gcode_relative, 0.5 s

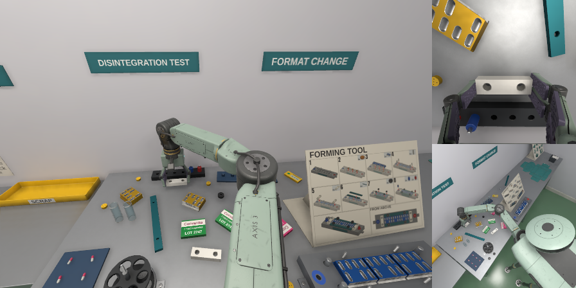R 777 276 40, 0 0 -100, -28 96 0, 87. Base. Camera 246 15 541, 86 14 -49, 16 -99 0

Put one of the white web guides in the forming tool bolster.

G91 G1 X-56.6 Y-88.1 Z57.9 A0.0 B-0.1 C-10.2 S82.7
